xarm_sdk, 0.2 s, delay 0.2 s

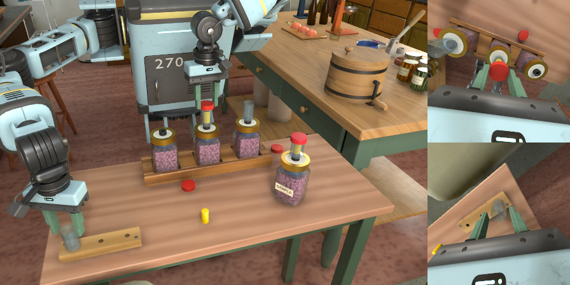R 595 -369 80, 1 -1 -100, -38 -93 0, 46. L 349 12 220, 0 -1 -100, 10 -99 1, 40. Base. Camera 1166 -198 627, -81 23 -54, 27 96 0
right.set_servo_cartesian([595.1, -369.0, 80.3, 179.8, -0.5, -22.3])
right.set_gripper_position(352)
left.set_servo_cartesian([349.5, 12.3, 220.1, 179.5, -0.2, 5.9])
left.set_gripper_position(312)
base.move(0.0, 0.0, 0.0)

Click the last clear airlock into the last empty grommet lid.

right.set_servo_cartesian([595.6, -369.0, 53.7, 179.8, -0.5, -22.3])
right.set_gripper_position(182)
left.set_servo_cartesian([349.9, 12.2, 205.3, 179.6, -0.3, 5.8])
left.set_gripper_position(222)
